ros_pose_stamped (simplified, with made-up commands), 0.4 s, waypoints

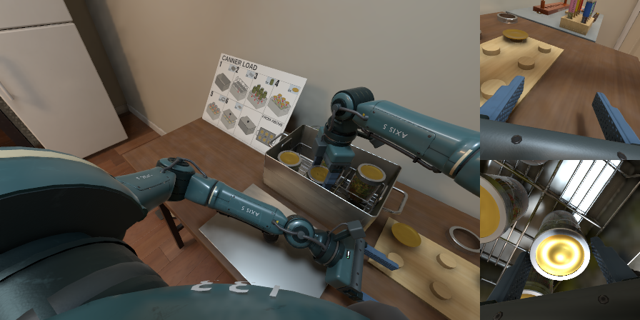R 536 66 117, -1 2 -100, -83 -56 0, 76. L 366 -140 57, 9 -96 -26, -100 -9 -1, 88. Base. Head 33 43. Camera 99 46 521, 61 40 -68, 55 -83 0
right_pose: {position: {x: 0.5364, y: 0.0665, z: 0.1167}, orientation: {x: -0.883, y: 0.470, z: 0.007, w: 0.005}}
right_gripper: {position: 0.0763}
left_pose: {position: {x: 0.3655, y: -0.1404, z: 0.0567}, orientation: {x: 0.585, y: -0.537, z: 0.452, w: 0.407}}
left_gripper: {position: 0.0879}
base: {forward: 0.0000, left: 0.0000, turn_left: 0.000}
head: {pan: 0.583, tilt: 0.750}

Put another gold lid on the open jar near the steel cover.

right_pose: {position: {x: 0.5364, y: 0.0662, z: 0.1230}, orientation: {x: -0.882, y: 0.470, z: 0.009, w: 0.006}}
right_gripper: {position: 0.0803}
left_pose: {position: {x: 0.3652, y: -0.1346, z: 0.0606}, orientation: {x: 0.585, y: -0.537, z: 0.451, w: 0.407}}
head: {pan: 0.580, tilt: 0.750}
